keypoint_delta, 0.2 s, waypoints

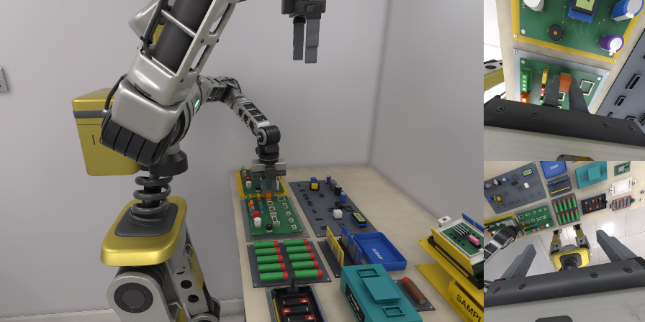R 124 26 661, 0 100 0, 3 0 -100, 110. L 79 488 971, 0 100 0, 100 0 8, 17. Base. Camera 523, -1 35 94, 100 3 0

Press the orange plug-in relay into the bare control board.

R500500500 L500499500515500501485500499 B500500500
